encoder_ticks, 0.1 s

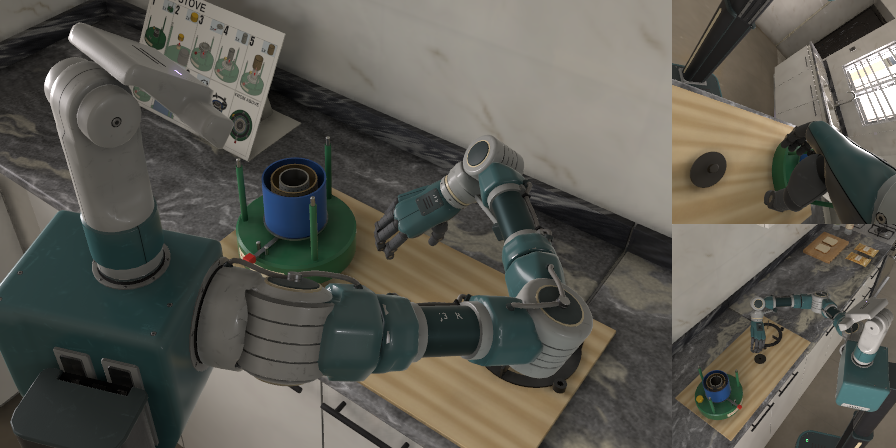R joints 55 57 -55 85 111 -85 -110, 521 -231 192, 27 19 -94, -56 83 0, 67, tips 15 5 125, 21 86 126, 4 89 125, -13 89 121, -27 90 109. Torso joints 890. Base. Camera -463 -373 1150, 71 20 -68, 26 -96 0
2672,2694,1425,3010,3315,1083,794,67,15,5,125,21,86,126,4,89,125,-13,89,121,-27,90,109,890,0,0,2048

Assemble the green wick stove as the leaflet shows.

2638,2722,1403,3000,3328,1123,750,56,15,15,125,21,82,126,4,83,125,-13,83,121,-27,85,109,889,0,0,2048
